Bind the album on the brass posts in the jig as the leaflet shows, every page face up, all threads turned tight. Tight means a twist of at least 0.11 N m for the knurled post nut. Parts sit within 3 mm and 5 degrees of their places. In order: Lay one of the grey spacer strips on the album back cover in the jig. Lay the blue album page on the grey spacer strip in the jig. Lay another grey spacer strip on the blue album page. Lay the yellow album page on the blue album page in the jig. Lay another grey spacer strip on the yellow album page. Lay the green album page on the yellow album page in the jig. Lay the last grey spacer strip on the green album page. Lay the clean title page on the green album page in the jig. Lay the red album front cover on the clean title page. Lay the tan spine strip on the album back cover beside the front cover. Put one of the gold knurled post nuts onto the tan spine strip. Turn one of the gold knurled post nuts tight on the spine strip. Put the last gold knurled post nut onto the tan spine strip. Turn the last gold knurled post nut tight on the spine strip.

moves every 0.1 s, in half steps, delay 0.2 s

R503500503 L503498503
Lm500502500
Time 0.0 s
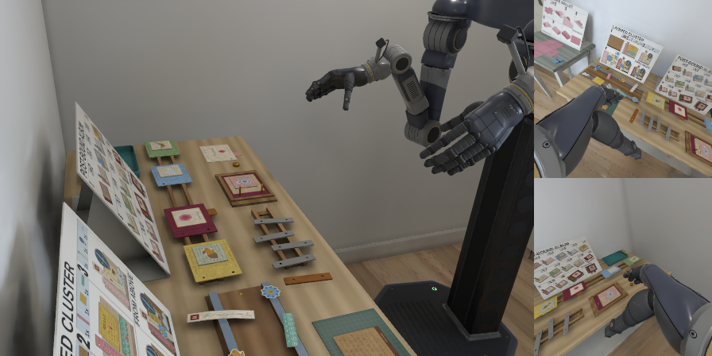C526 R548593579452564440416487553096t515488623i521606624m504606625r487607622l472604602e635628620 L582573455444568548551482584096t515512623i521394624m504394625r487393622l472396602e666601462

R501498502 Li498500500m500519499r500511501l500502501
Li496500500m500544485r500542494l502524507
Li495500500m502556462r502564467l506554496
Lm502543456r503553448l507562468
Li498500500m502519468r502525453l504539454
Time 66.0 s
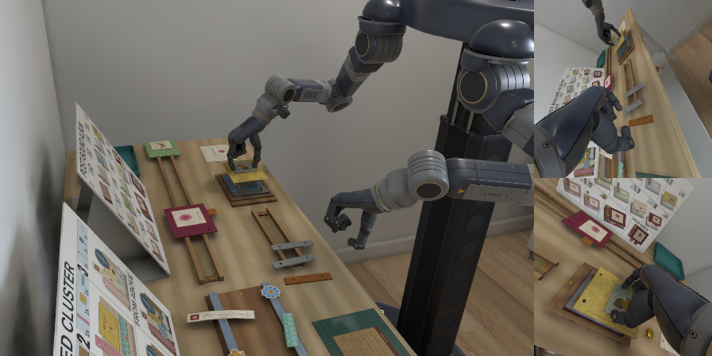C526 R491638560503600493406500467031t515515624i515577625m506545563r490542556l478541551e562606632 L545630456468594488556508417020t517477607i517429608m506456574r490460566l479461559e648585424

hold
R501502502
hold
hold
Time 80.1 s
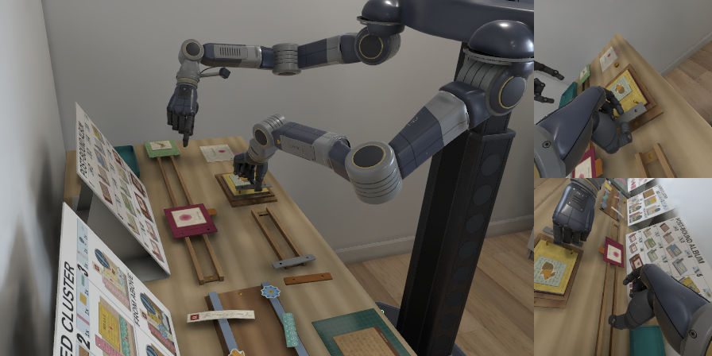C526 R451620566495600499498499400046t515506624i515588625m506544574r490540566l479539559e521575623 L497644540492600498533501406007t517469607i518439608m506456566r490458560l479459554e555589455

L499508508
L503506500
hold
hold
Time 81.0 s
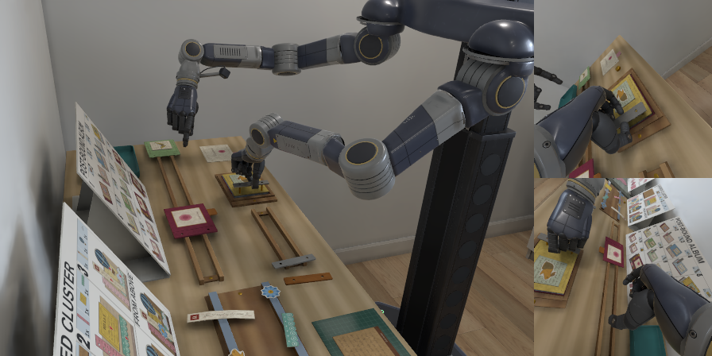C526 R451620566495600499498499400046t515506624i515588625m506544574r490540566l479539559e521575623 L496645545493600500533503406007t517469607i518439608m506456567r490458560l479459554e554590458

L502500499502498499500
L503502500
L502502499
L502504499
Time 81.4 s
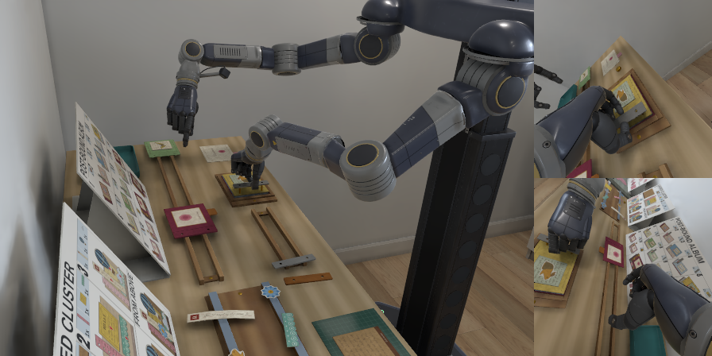C526 R451620566495600499498499400046t515506624i515588625m506544574r490540566l479539559e521575623 L496646545494600502534504406007t517469607i518439608m506456567r490458560l479459554e554591458

L503504500
L503504500
L502504499
L503506497
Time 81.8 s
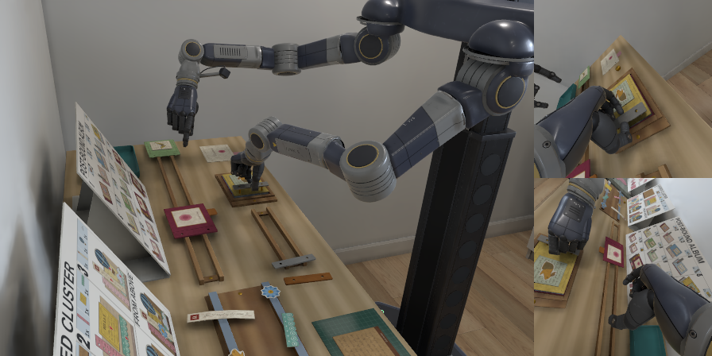C526 R451620566495600499498499400046t515506624i515588625m506544574r490540566l479539559e521575623 L496647545494600502534504406007t517469607i518439608m506456567r490458560l479459554e555591458

L504506499
hold
L502500499
L502500499
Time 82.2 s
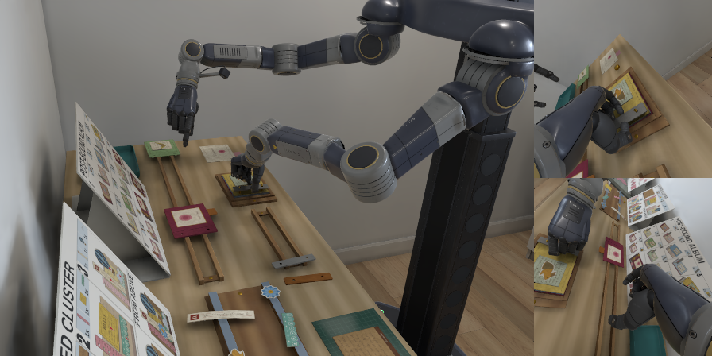C526 R451620566495600499498499400046t515506624i515588625m506544574r490540566l479539559e521575623 L496648545494600502534504406007t517469607i518439608m506456567r490458560l479459554e555592458

hold
hold
L503504500
L503510500
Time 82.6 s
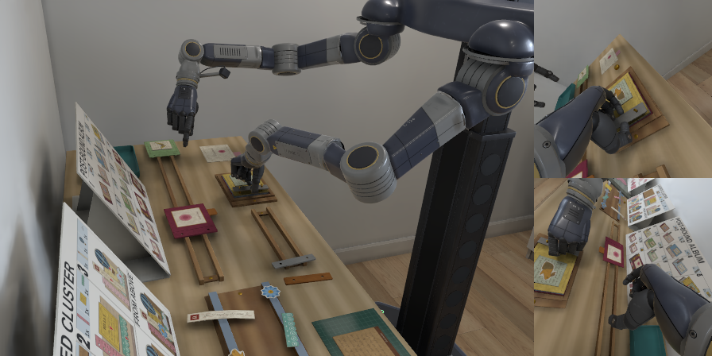C526 R451620566495600499498499400046t515506624i515588625m506544574r490540566l479539559e521575623 L496649545494600502534504406007t517469607i518439608m506456567r490458560l479459554e555592459

L502512499
L503508497
hold
hold
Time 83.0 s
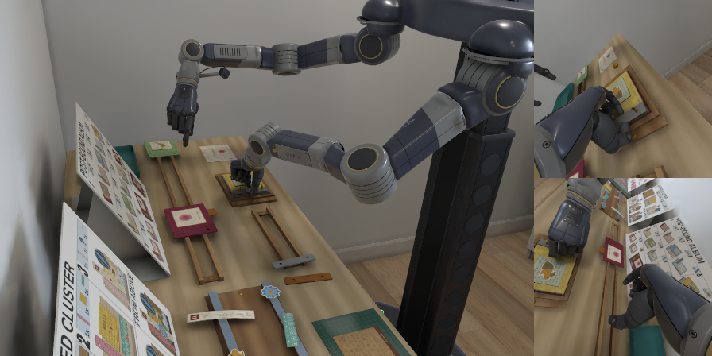C526 R451620566495600499498499400046t515506624i515588625m506544574r490540566l479539559e521575623 L496651545494600502534504406007t517469607i518439608m506456567r490458560l479459554e555593459

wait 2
Lt500499499i500502499
Li500501500
Lt500501500i500499500
Lt500503501i500498500
Lt500505502i500496500
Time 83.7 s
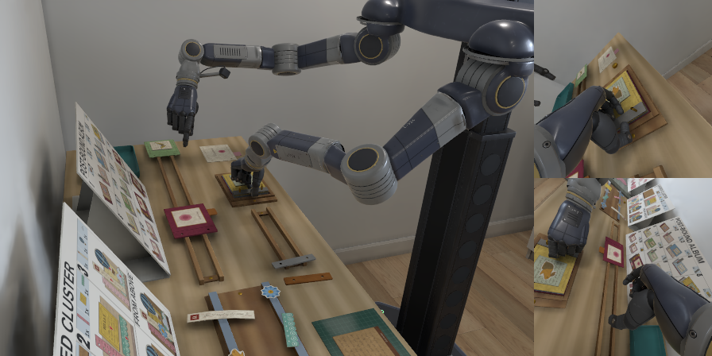C526 R451620566495600499498499400046t515506624i515588625m506544574r490540566l479539559e521575623 L496651545494600502534504406007t517469607i518438608m506456567r490458560l479459554e556593459

Lt500504500i499494500m500500502r500500502l500500502
Lm500500504
Lm500500505l500500503
Lt500500499m500500504r500500502
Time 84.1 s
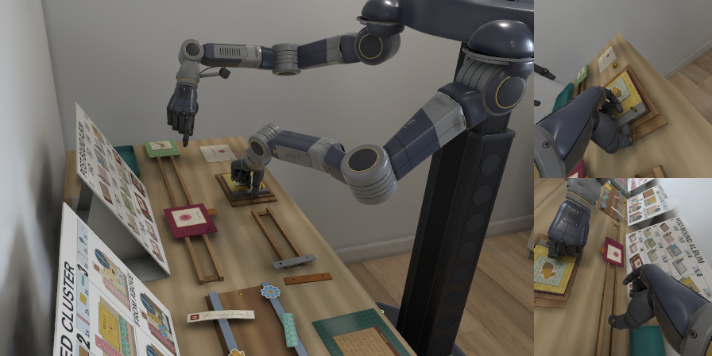C526 R451620566495600499498499400046t515506624i515588625m506544574r490540566l479539559e521575623 L496651545494600502534504406015t517474607i517433608m506456569r490458561l479460556e556593459

Lm500500503
Lr500500502l500500501
Lr500500502l500501501
hold
L502496499r500501501l500501501e494492500
R502502499497506503500 L503480500r500501501
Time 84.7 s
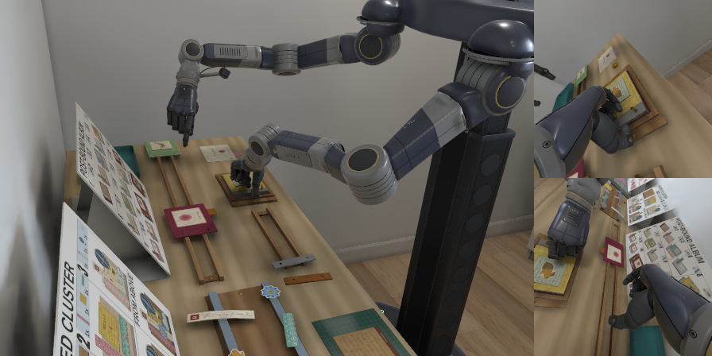C526 R451620566495600499498499400046t515506624i515588625m506544574r490540566l479539559e521575623 L496651545494600502534504406015t517474606i517432608m506457574r490458564l478460558e556593459

R500506500495512504500e511510509 L503460497
R497510503491520505500 L506448489501500504500r500501501l501500501
R494512502488526508500 L509446476502498509500t499504500i499496500
R494514500489530509500 L521460448505494514500t499508500i499493500
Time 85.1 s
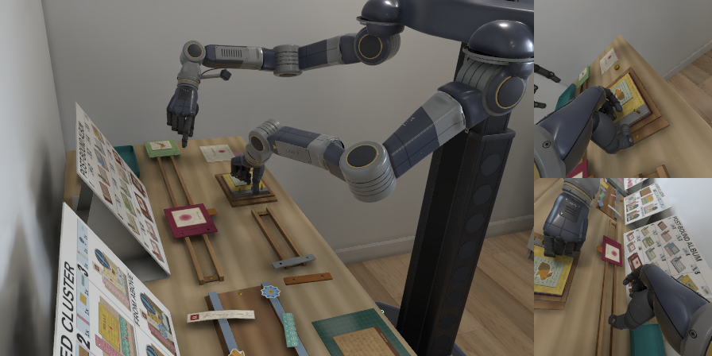C526 R450621566494600498494497400046t515506624i515588625m506544574r490540566l479539559e522577624 L496647545494600502534504406015t517474606i517432608m506457574r490459565l478461559e554591458

R493514498488532511500e533528519 L531476420508492522500e567520415
R493514498489532512500 L536482405508492522500e585526412
R494514500489532512500 L535484400506490519500e590522424
R494516502489530512500 L532486400501490513500
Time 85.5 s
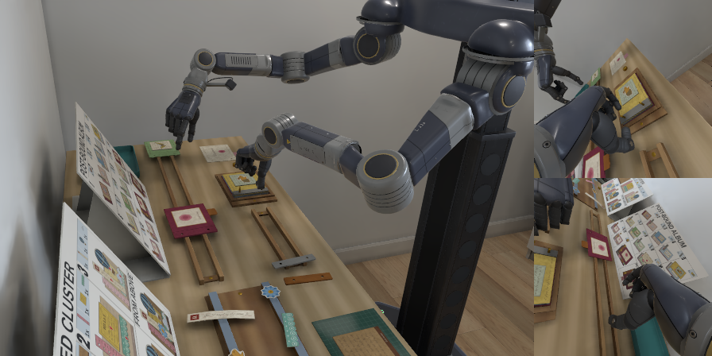C526 R448625566486599491473488404046t515505624i515588625m506544574r490540566l479539559e529583629 L499639534482598505536511408024t516480606i516426608m506456574r490460566l479461560e563592444

R493514504491530514500 L531488401498490507500
R493516501493532514500 L529490403495490504500
R493516498493532514500 L531488401494490500500e571488454
R493516498492532515500 L531488399494488500500e571480457
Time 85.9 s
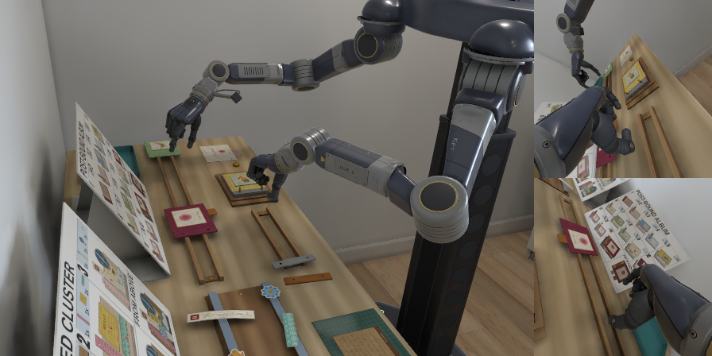C526 R446628566475596488453477415046t515505624i515588625m506544574r490540566l479539559e537590631 L506635512471596505542517411026t516482606i516425608m506456574r490460566l479461560e583596429

R493516498493530514500 L530488400494488502500
R493514498495528512500 L529488403495490504500
R492516499496524514500 L529488408497490503500
R490520501498518510500 L524490424497492503500
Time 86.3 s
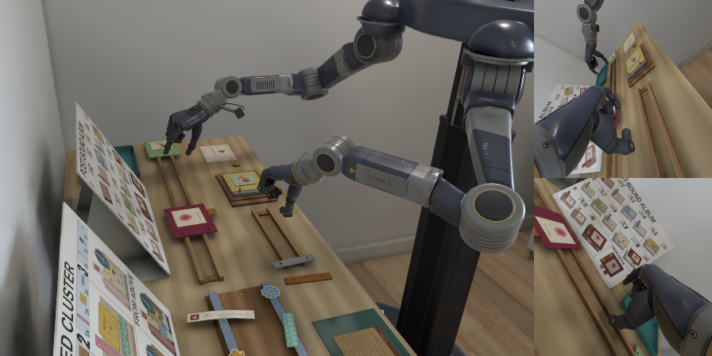C526 R443632566462592491436466431046t515505624i515588625m506544574r490540566l479539559e545599630 L513632488468595498550515414026t516482606i516425608m506456574r490460566l479461560e605592419

R487520501498514507500 L520492440497494503500
R492514499 L515494453
L511496464498498501500e524488495
R501498502 L508498479
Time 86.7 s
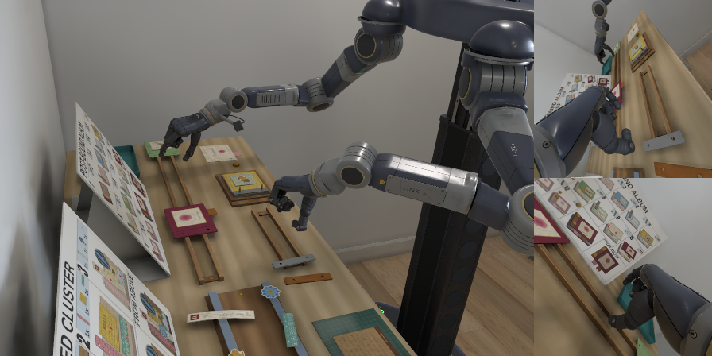C526 R440636566455589494430460441046t515505624i515588625m506544574r490540566l479539559e547605626 L518630472466594495554515417026t516482606i516425608m506456574r490460566l479461560e617591418

hold
hold
hold
L500498500 B501500499
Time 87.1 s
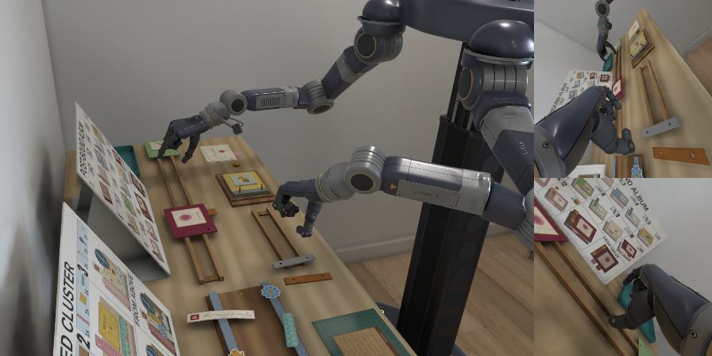C526 R440636566454589494430460441046t515505624i515588625m506544574r490540566l479539559e547605626 L519630468466594494554515417026t516482606i516425608m506456574r490460566l479461560e619590417

B507498490
B519493474
B532488456
B541485444
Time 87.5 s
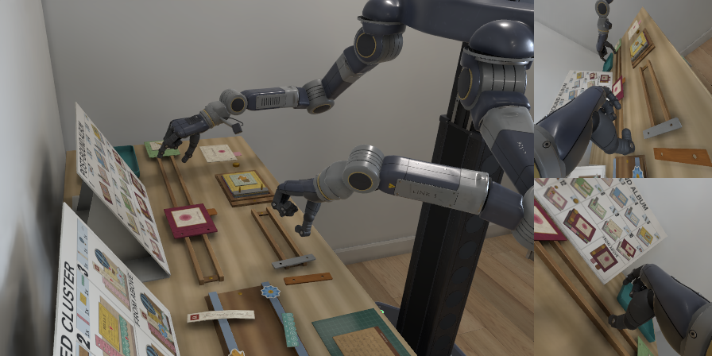C526 R439636569454589495429460442046t515505624i515588625m506544574r490540566l479539559e546605628 L516630470465594495552515416026t516482606i516425608m506456574r490460566l479461560e611590417

B545483438
B544483439
B539485447
B529489460
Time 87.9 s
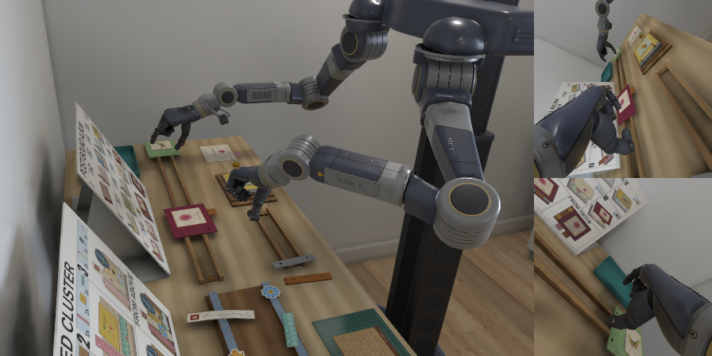C526 R428637596454589502421460453046t515505624i515588625m506544574r490540566l479539559e544605637 L489630486466594500540515409026t516482606i516425608m506456574r490460566l479461560e580590419

B515494478
hold
hold
hold
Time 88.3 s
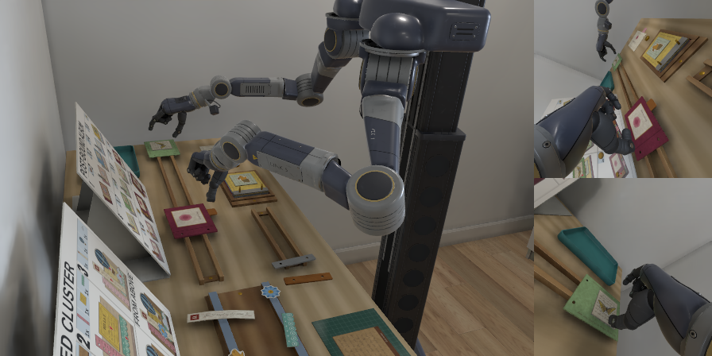C526 R422637620455589507416460464046t515505624i515588625m506544574r490540566l479539559e543605646 L470630504466594504528514405026t516482606i516425608m506456574r490460566l479461560e552590425

hold
hold
hold
hold
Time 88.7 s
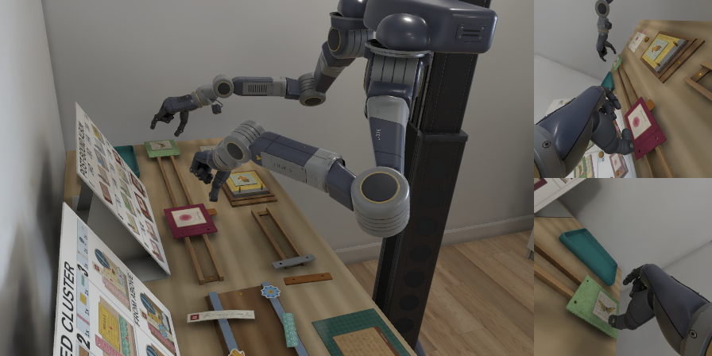C526 R424636619455589508416460463046t515505624i515588625m506544574r490540566l479539559e543605645 L471630503465594504528515405026t516482606i516425608m506456574r490460566l479461560e552590425

hold
hold
hold
hold
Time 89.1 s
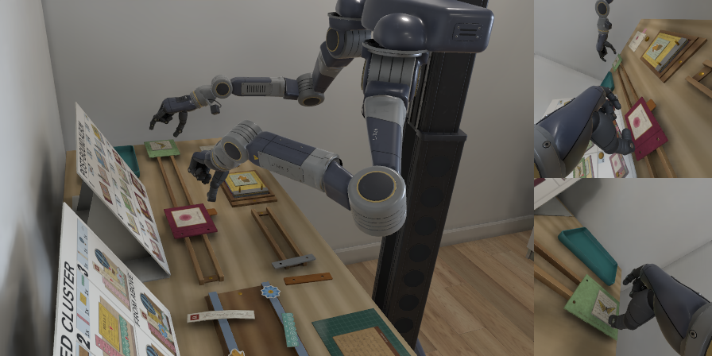C526 R423636619455589508416460463046t515505624i515588625m506544574r490540566l479539559e543605646 L471630503466594504528515405026t516482606i516425608m506456574r490460566l479461560e552590425

hold
hold
R500502500499500493500
R497506500497500487500
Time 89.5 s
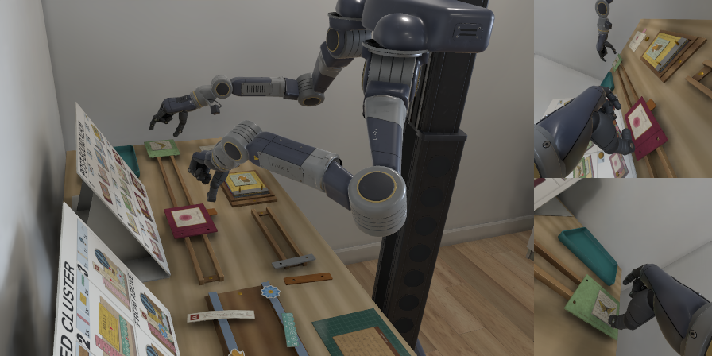C526 R423636619455589508416460463046t515505624i515588625m506544574r490540566l479539559e543605645 L471630503466594504528515405026t516482606i516425608m506456574r490460566l479461560e552590425

R494508500496500480500
R493512498496500474500
R490514498496500471500
R490514498495500470500
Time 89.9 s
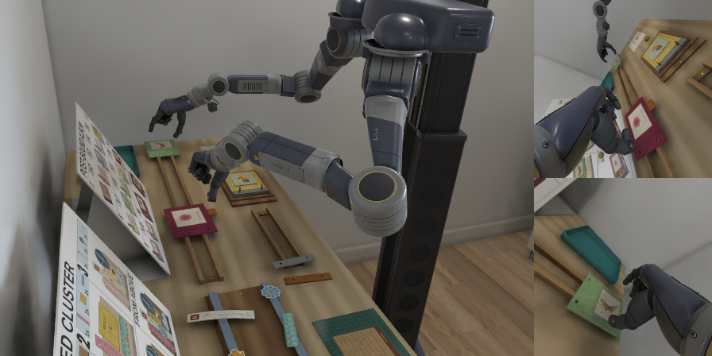C526 R422638619463593506413468464046t515505624i515588625m506544574r490540566l479539559e539602647 L471630503466594504528515405026t516482606i516425608m506456574r490460566l479461560e552590425

R492512499495500470500
R493512498495500473500
R493514498496500477500
R494514500497500481500
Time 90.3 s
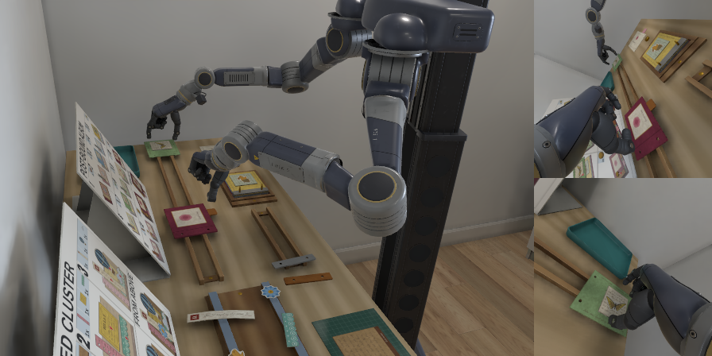C526 R421642619485599503407487465046t515505624i515588625m506544574r490540566l479539559e528594647 L471630503466594504528515405026t516482606i516425608m506456574r490460566l479461560e552590425

R499518498498500489500
R502520499
R503514500
hold
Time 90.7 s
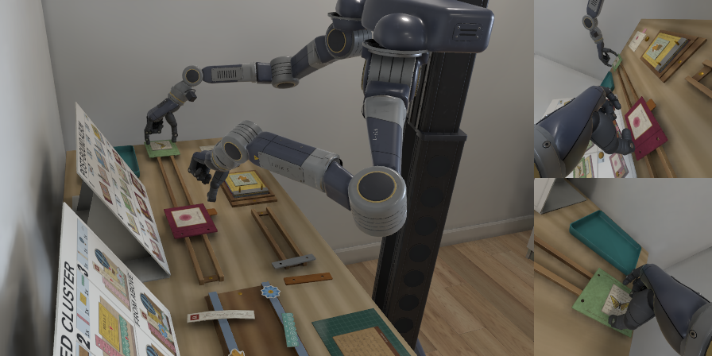C526 R420646618499600500406499465046t515505624i515588625m506544574r490540566l479539559e520591644 L471630503466594504528515405026t516482606i516425608m506456574r490460566l479461560e552590425

R503500500500500500500
hold
hold
R502502499
R500506500
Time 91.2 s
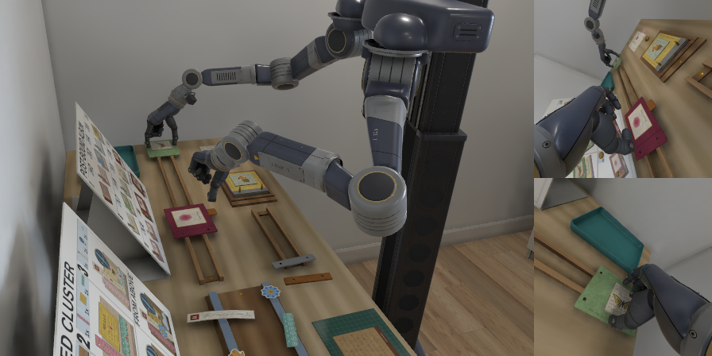C526 R420648618500600500406500465046t515505624i515588625m506544574r490540566l479539559e520592644 L471630503466594504528515405026t516482606i516425608m506456574r490460566l479461560e552590425

R500506500
R502508499
R502512499
R503500500
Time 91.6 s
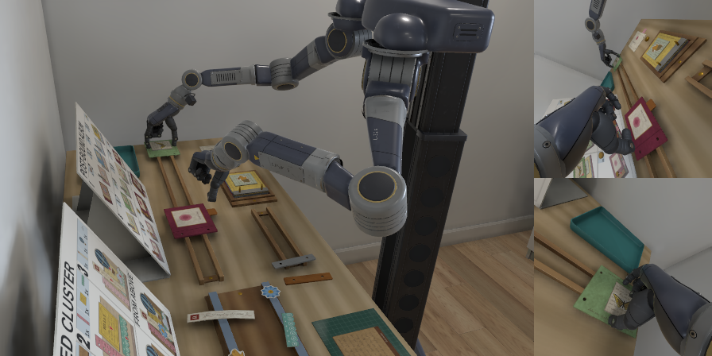C526 R420649618499600500406499465046t515505624i515588625m506544574r490540566l479539559e520592643 L471630503466594504528515405026t516482606i516425608m506456574r490460566l479461560e552590425

hold
hold
hold
R503500500
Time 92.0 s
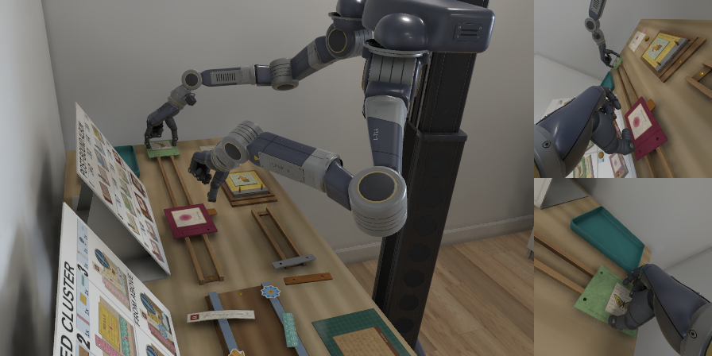C526 R420649618500600500406500465046t515505624i515588625m506544574r490540566l479539559e520592643 L470630503466594504528515405026t516482606i516425608m506456574r490460566l479461560e552590425

hold
Rt500505500i500495500
hold
Rt500505500
Rt500505500i500495500
Ri500495500
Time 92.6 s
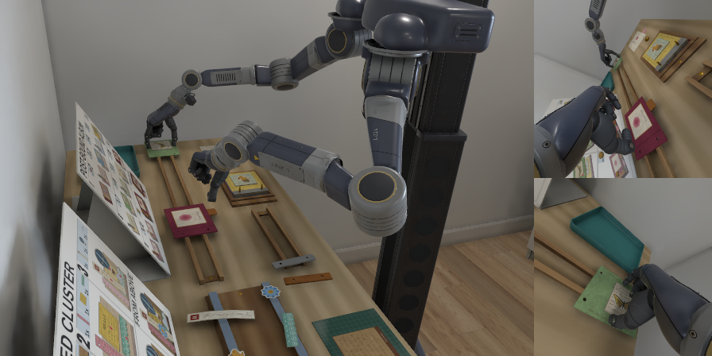C526 R420648618500600500406500465041t515508624i515585625m506544574r490540566l479539559e520592643 L471630503466594504528515405026t516482606i516425608m506456574r490460566l479461560e552590425

Rt500499500i500495500
Rt500499500i500495500
Rt500504500i501497500
Rt500509500i501494500m500500497r500500497l500500498
hold
Ri500493500m500500497l501500497
Rt500509499i500492499m500500497r500500497
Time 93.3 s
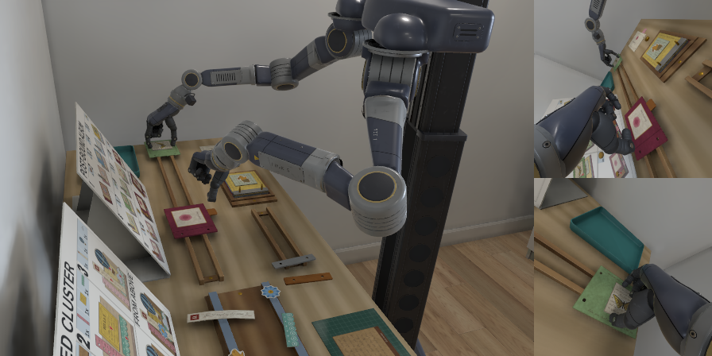C526 R420648618500600500406500465038t515510624i515582625m506544573r490540565l479539558e520592643 L471630503466594504528515405026t516482606i516425608m506456574r490460566l479461560e552590425

R502500499t501509499i501491499m500500497l501501498
Rt501509499i501492499m500500497r500500497l500500498
Rt501509499i501492499m500500497r500500497l500500498
Rm500500497l500500498
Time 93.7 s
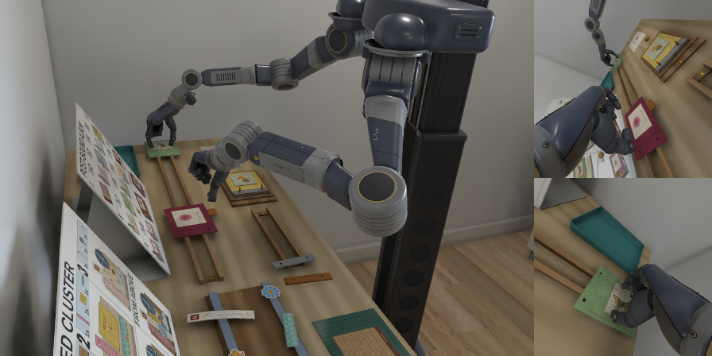C526 R420648618500600500406500465031t515515624i515577625m506544569r490540562l479540556e520592643 L471630503466594504528515405026t516482606i516425608m506456574r490460566l479461560e552590425

Rm500500497r500500497l500501498
R502496499m500500497l500501498
R502492499
R503486500m500501498r499501499l500501498
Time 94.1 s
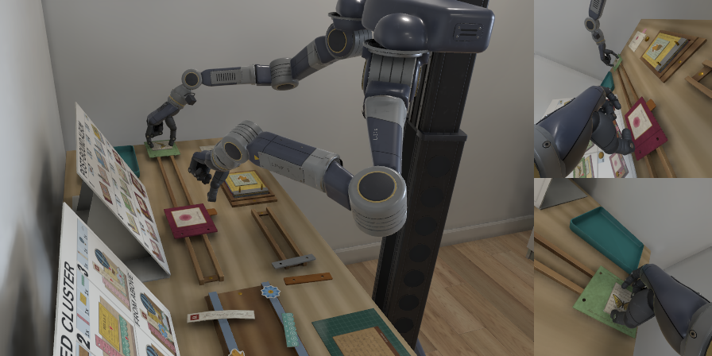C526 R420648618500600500406500465031t515515624i515577625m506544566r491540558l479540553e520592643 L471630503466594504528515405026t516482606i516425608m506456574r490460566l479461560e552590425

R503480500
R503476500
R503466500m500500499r500501499
R510458494
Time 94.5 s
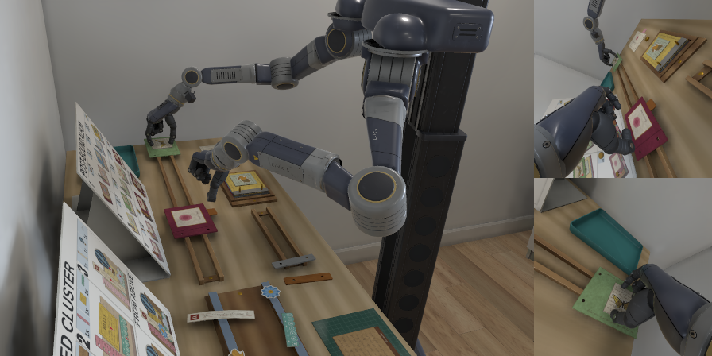C526 R420646618500600500406500465031t515515624i515577625m506545563r490541557l478541551e520591644 L471630503466594504528515405026t516482606i516425608m506456574r490460566l479461560e552590425

R531466475
R555478457499502498500r500502499
R573490444e541516517
R584496438497500497500
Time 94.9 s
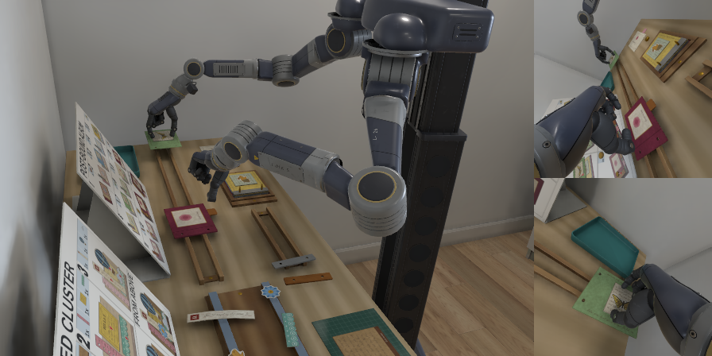C526 R424638615500600500406500465031t515515624i515577625m506545562r490542556l478541551e525591647 L471630503466594504528515405026t516482606i516425608m506456574r490460566l479461560e552590425

R585500434
R585500434499500498500
R584500435499500498500
R584500435497500497500e537526494
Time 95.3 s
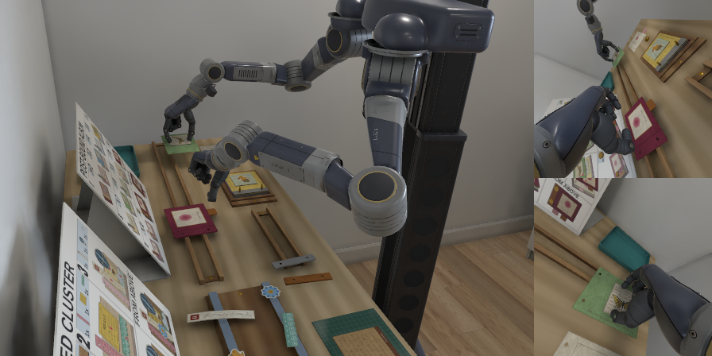C526 R442637601500600498406500466031t515515624i515577625m506545562r490543556l478541551e535598649 L471630503466594504528515405026t516482606i516425608m506456574r490460566l479461560e552590425

R585500434e535526491
R584500435497500497500e534528487
R584500435e532530482
R584498435499502498500e530530479
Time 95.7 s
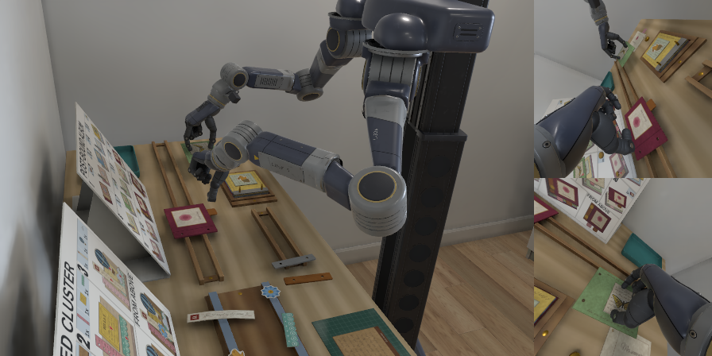C526 R458637589501600497406500466031t515515624i515577625m506545562r490543556l478541551e542602647 L471630503466594504528515405026t516482606i516425608m506456574r490460566l479461560e552590425

R582500436499502498500e527528479
R576500441499500498500
R563502453
R549504462499500498500
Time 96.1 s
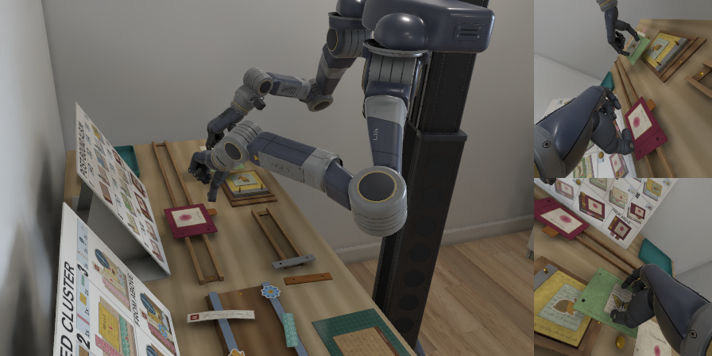C526 R476637574502600495405500467031t515515624i515577625m506545562r490543556l478541551e549609643 L471630503466594504528515405026t516482606i516425608m506456574r490460566l479461560e552590425

R539504471
R530504479
R518502490
hold
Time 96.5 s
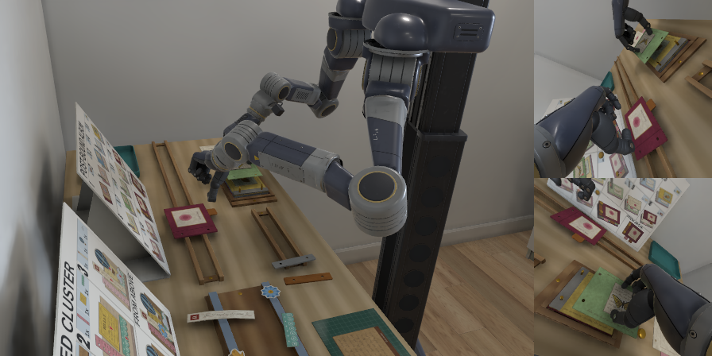C526 R488638565502600495405500467031t515515624i515577625m506545562r490543556l478541551e553613639 L471630503466594504528515405026t516482606i516425608m506456574r490460566l479461560e552590425

hold
hold
hold
R507500483497498500500
R512502468493498501500
